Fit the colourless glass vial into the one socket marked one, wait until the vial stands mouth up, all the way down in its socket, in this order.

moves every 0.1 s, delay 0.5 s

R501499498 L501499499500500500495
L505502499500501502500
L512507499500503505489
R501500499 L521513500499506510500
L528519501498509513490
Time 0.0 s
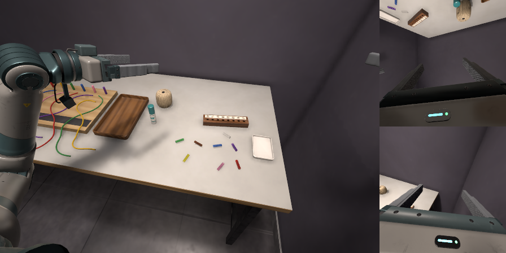C547 R619547347495528596600500505128e560471292 L466564373565531569425514565128e378612305

L534523502498512516500
L538527502498515517490
L540529502498516517500
L540529502498517517489
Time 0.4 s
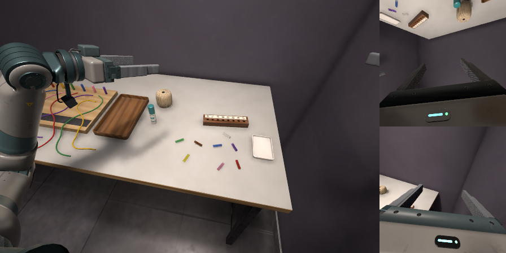C547 R619547347495528596600500505128e560471292 L468566374565533568426511566113e379612306

L539529502498518516500
L538529502498519516490
L537530502498520515500
L537530501498521513489
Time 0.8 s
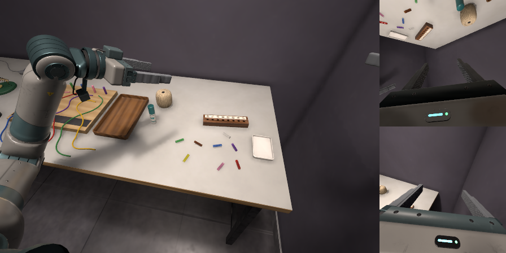C547 R619547347495528596600500505128e560471292 L479574375567547558435500576094e383607313

L536529501498521512500
L535529501498521511490
L533529501497522510500
L532528501497523509489
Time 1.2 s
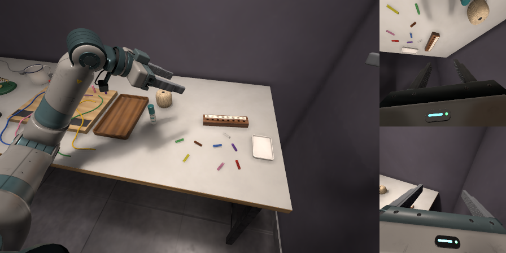C547 R619547347495528596600500505128e560471292 L492584376567561542452492588073e391604322

L530528500497523507500
L529527500497523506489e536499513
L527527499497523504500
L526526498497524503494
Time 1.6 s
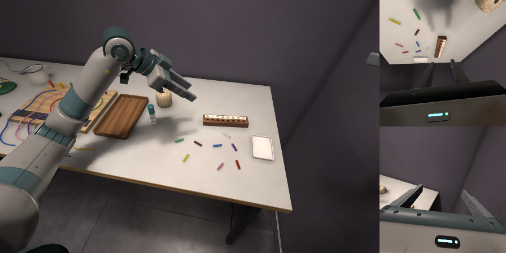C547 R619547347495528596600500505128e560471292 L504595377566571524477489597052e401602329

L525526497497524502500
L524524497497524501500
L522524497497523500500
L520523496496523499500
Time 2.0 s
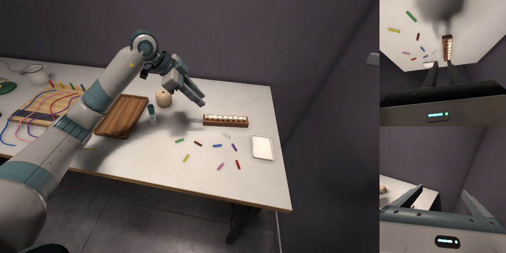C547 R619547347495528596600500505128e560471292 L514604378564577503504492600030e412600335

L518522495496523497500
L516521494495523496500
L514520493496521495500
L511516493496519495500
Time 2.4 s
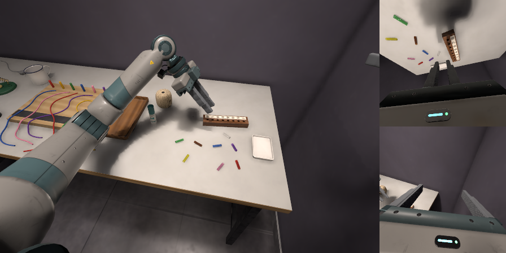C547 R620548345496528596600500504128e560472290 L523614375560578482533497595024e424600337

L509516493497514496500
L509518494
L507515495
L504509496
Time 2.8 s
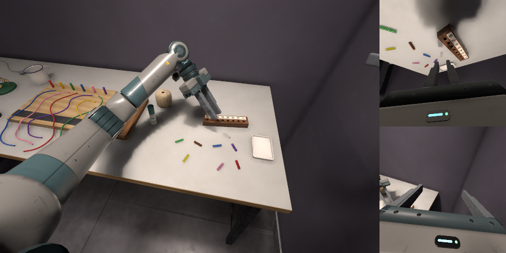C547 R620548345496528596600500504128e560472290 L529622374555575462557500582024e436598340

hold
hold
L500500499
hold
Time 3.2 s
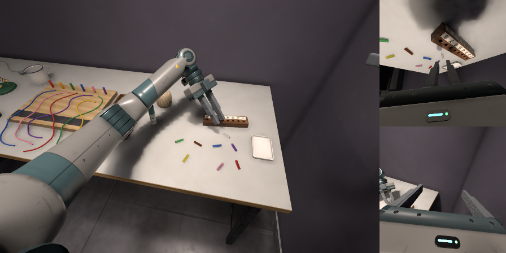C547 R620548345496528596600500504128e560472289 L532628372551571451568500573024e445597340

L501500498
L503504496
L506509493500501500500
L509515490
L511518489
L510518489
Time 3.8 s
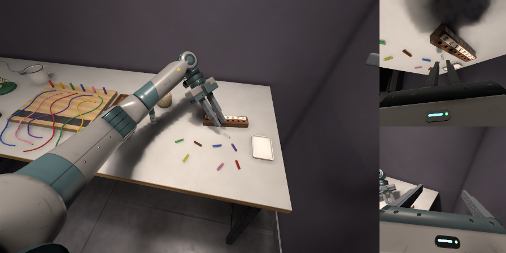C547 R620548345496528596600500504128e560472289 L533630372551571452568500573024e445599340

L508516491500501500500
L505512493
L503508496
hold
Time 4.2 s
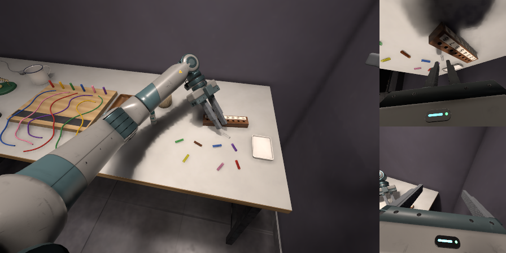C547 R620548345496528596600500504128e560472289 L535632370551571451569500572024e446600339

hold
L500500498
hold
hold
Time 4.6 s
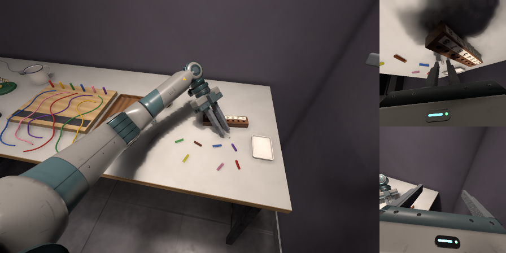C547 R620548345496528596600500504128e560472289 L538638367551571450570501572024e448603338

hold
hold
hold
L499498498e503503498
hold
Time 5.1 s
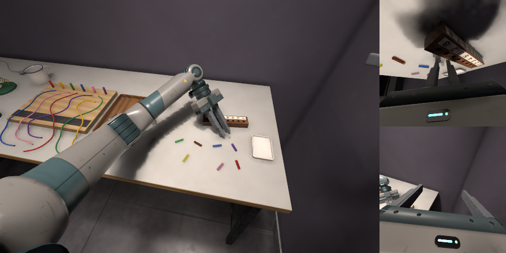C547 R620548345496528596600500504128e560472289 L538639367550571450570501572024e448604337

L499498498
hold
hold
L499499499500500500495
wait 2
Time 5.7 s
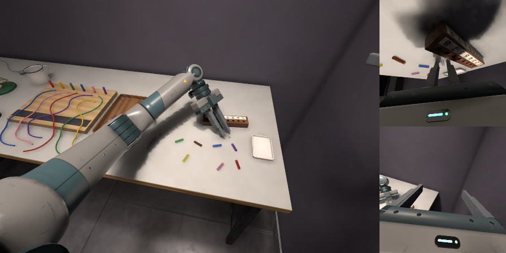C547 R619547347495528596600500505128e560471291 L537639368551571451569500572024e448604338

L500499499500500500495
hold
L500499499500500500496
hold
L499499499500500500497
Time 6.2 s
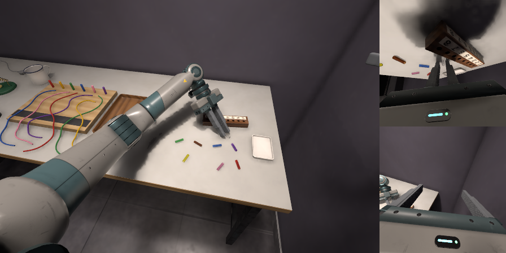C547 R619547347495528596600500505128e560471291 L537638369551571451569501572019e448604338

hold
hold
hold
hold
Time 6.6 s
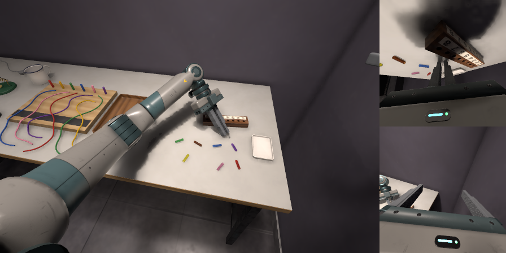C547 R619547347495528596600500505128e560471291 L537638369551571451569501572010e448604338

L500491499501500499500
L501484499503501498500
L501481499507503496500
L501483499511506495500
L502485499515509493500
L503485500517510492500
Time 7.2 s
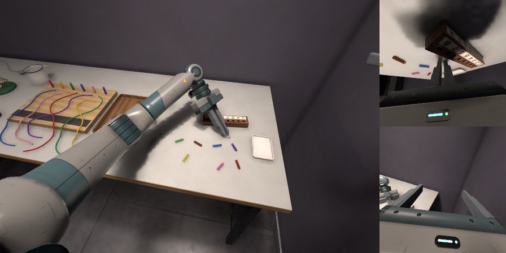C547 R619547347495528596600500505128e560471291 L537638369551571451569501572008e448604338

L504485501518511492500
L504485501519511492500
L505486501519511492500
L506487502519512492500
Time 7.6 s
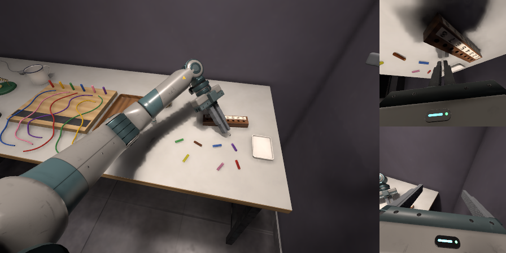C547 R619547347495528596600500505128e560471291 L537634369552572454571494570008e446603338

L506488503520512493500
L507489503520512493500
L507490503520512494500
L508491503520512495500
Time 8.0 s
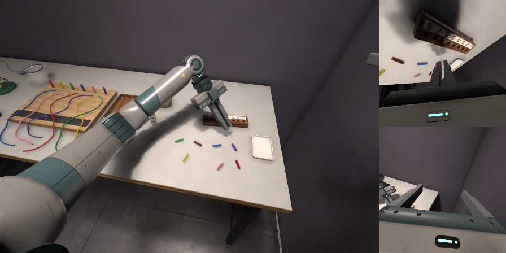C547 R619547347495528596600500505128e560471291 L539629369553576463578474558008e443602339

L508491504520512495500
L509492504520512495500e502499501
L509493505520512496500e502500500
L509494505520512496500
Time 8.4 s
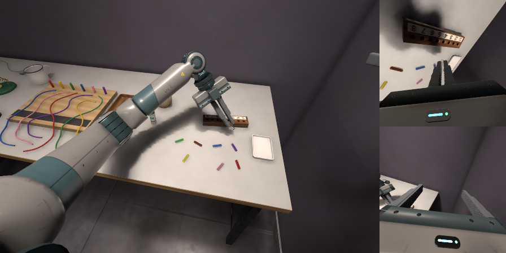C547 R619547347495528596600500505128e560471291 L541625370555579473581456539008e441602339

L509495505520512497500
L509495506520512498500
L509496506520512498500
L509496506520512498500
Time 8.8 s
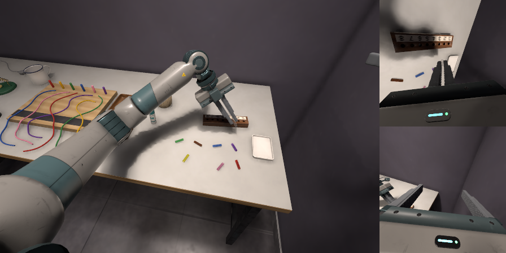C547 R619547347495528596600500505128e560471291 L544623372557581484582445516008e440601340

L509497506520512499500
L509498506521512499500
L508498506521512500500
L508499506521512500500
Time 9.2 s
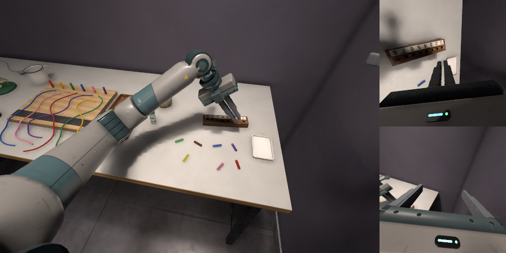C547 R619547347495528596600500505128e560471291 L547621374558581494581442491008e440600340

L508499506521512501500
L508500506521512501500e501502499
L508501506520512502500
L507502505520512502500
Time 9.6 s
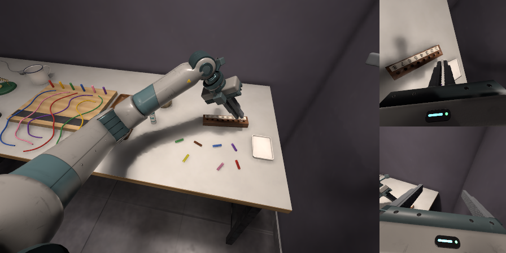C547 R619547347495528596600500505128e560471291 L550621376559581505577446467008e439599340

L506502505521511502500
L505502505521511503500
L504503505521511503500
L504503504520510504500
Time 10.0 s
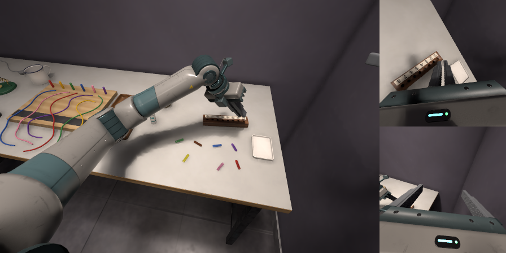C547 R619547347495528596600500505128e560471291 L553621379560579516571457444008e439599341

L503504504517509504500
L502503502514507503500
L501505502510505502500
L501506501506503501500
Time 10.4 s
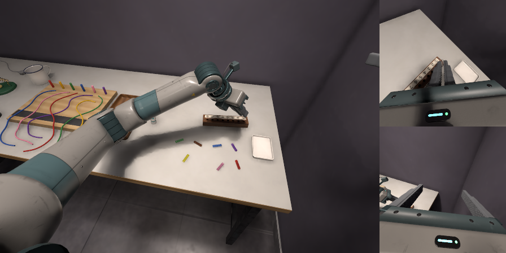C547 R619547347495528596600500505128e560471292 L555622381560576526564475427008e438599340

L501505500
hold
L500501499
hold
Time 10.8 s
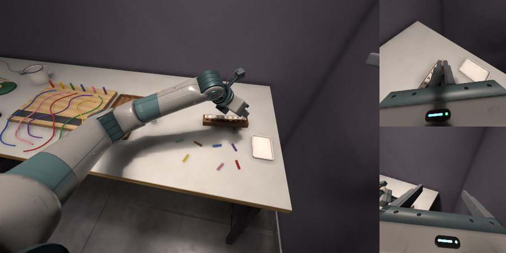C547 R619547347495528596600500505128e560471292 L556623383560572535556494417008e437599340

hold
hold
L499502500
L499505500
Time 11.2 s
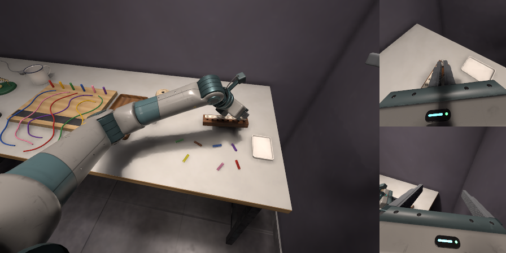C547 R619547347495528596600500505128e560471292 L557625383560571537553498415008e436600340

L499507500
L500508499
L500507499
L500506499e502507497
L500505499
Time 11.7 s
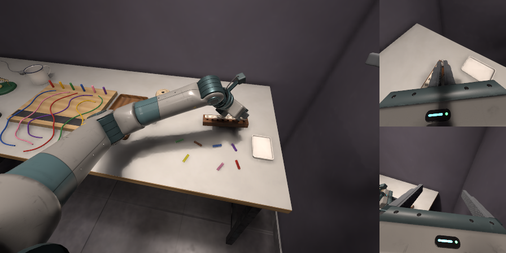C547 R619547347495528596600500505128e560471292 L557626383560571537553498415008e436600340

L500506499
L499506499
L499506499
L499506499
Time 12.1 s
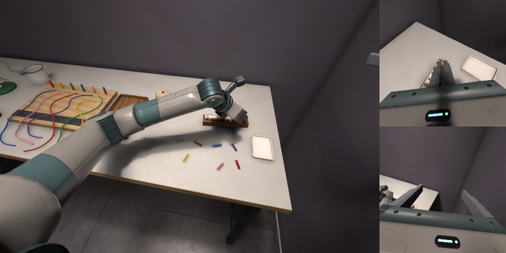C547 R619547347495528596600500505128e560471292 L557628383560571537553498416008e436601339

L499505499
hold
hold
hold
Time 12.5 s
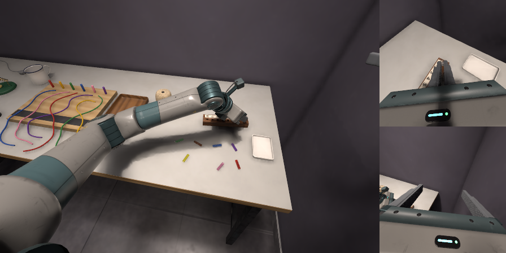C547 R619547347495528596600500505128e559471291 L557630383560571537553498415008e436603338

L500500499500500500522
hold
hold
hold
